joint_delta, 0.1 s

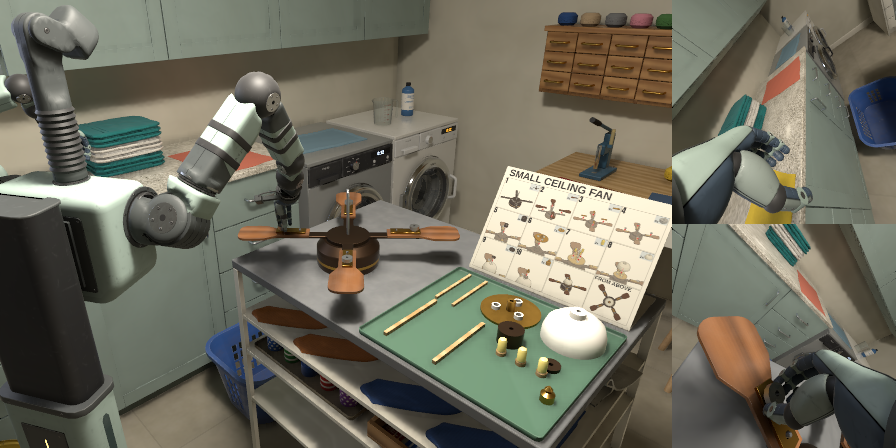R joints 149 22 -11 117 -17 -5 -50, 491 -257 117, 0 -1 -100, 85 53 0, 19, tips 10 21 105, 17 54 105, 3 52 105, -10 47 102. L joints 170 62 44 123 79 -9 -28, 426 329 283, 0 0 -100, -99 -17 0, 48, tips 13 -9 104, 17 -70 106, 4 -70 105, -10 -71 103. Torso joints 726. Base. Camera -704 -768 712, 87 26 -42, 28 -96 -1

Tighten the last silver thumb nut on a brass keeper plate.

R518418548576638656807485t505511498i500496498m500499500r500500500 L500502499499500501498501t500500500i501500499m500499501r500500500 B500500500
